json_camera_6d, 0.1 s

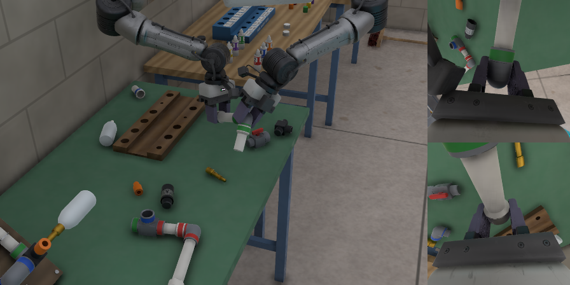R 13 -76 1552, 4 93 37, -79 26 -56, 34. L 85 -64 1454, -52 79 33, 77 26 59, 34. Base. Camera 1730, -3 -84 -53
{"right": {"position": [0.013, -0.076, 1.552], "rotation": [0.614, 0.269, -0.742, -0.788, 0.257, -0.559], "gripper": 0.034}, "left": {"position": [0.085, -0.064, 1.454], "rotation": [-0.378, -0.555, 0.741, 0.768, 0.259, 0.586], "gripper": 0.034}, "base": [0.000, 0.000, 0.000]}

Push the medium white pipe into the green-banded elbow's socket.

{"right": {"position": [0.018, -0.076, 1.546], "rotation": [0.613, 0.267, -0.744, -0.789, 0.256, -0.558], "gripper": 0.000}, "left": {"position": [0.079, -0.066, 1.462], "rotation": [-0.376, -0.558, 0.740, 0.768, 0.260, 0.585], "gripper": 0.000}, "base": [0.000, 0.000, 0.000]}
